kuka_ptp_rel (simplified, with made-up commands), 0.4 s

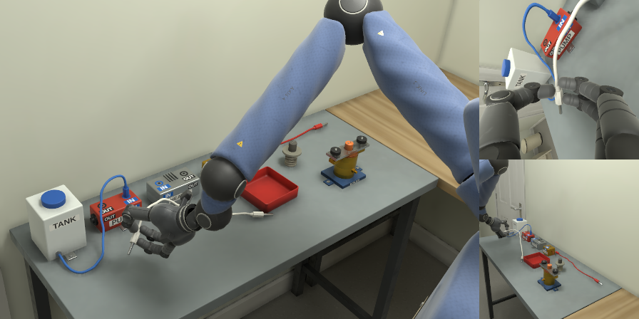R joints 118 9 -127 118 -49 -41 -21, 811 93 88, 76 19 -62, -48 -47 -74, 7, tips 0 -18 158, 15 7 161, -15 16 161. Torso joints 607. Base. Camera -104 751 1072, 56 -61 -56, -70 -71 6

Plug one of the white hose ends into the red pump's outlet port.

PTP_REL {A1 -3.90, A2 2.90, A3 0.07, A4 -1.17, A5 8.48, A6 -11.32, A7 -23.82}
GRIP(0.0)
